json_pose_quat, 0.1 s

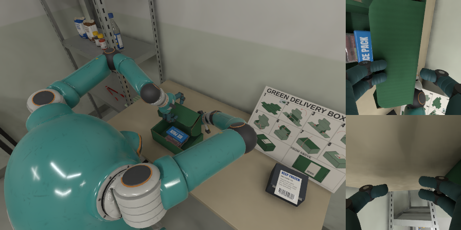R 578 17 812, 20 74 -64, -97 25 0, 46, tips 0 -32 129, 12 31 130, -12 31 131. L 444 -1 998, 61 0 -79, 79 -1 61, 52, tips 0 35 133, 12 -34 135, -12 -34 135. Base. Camera -22 -418 1573, 51 50 -70, 64 -76 -7
{"right": {"position": [0.578, 0.017, 0.812], "rotation": [0.337, -0.553, 0.717, 0.258], "gripper": 0.046, "thumb": [0.000, -0.032, 0.129], "index": [0.012, 0.031, 0.130], "middle": [-0.012, 0.031, 0.131]}, "left": {"position": [0.444, -0.001, 0.998], "rotation": [0.226, 0.674, 0.666, 0.229], "gripper": 0.052, "thumb": [0.000, 0.035, 0.133], "index": [0.012, -0.034, 0.135], "middle": [-0.012, -0.034, 0.135]}, "base": [0.000, 0.000, 0.000]}

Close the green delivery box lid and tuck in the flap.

{"right": {"gripper": 0.047, "middle": [-0.012, 0.032, 0.130]}, "left": {"position": [0.449, -0.001, 1.000], "rotation": [0.179, 0.688, 0.681, 0.178], "gripper": 0.063, "thumb": [0.000, 0.038, 0.137], "index": [0.012, -0.043, 0.142], "middle": [-0.012, -0.042, 0.142]}}
